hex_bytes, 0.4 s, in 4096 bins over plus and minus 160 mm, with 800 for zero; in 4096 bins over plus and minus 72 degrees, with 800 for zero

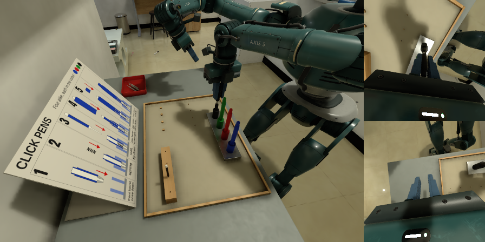R 44 323 699, 51 85 14, 25 1 -97, 20. L 121 373 493, 0 100 0, 94 0 34, 15. Base. Camera 503, -2 72 70, 100 3 0

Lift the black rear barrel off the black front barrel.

800800800800800800D1F805803737800800800EC7800800800
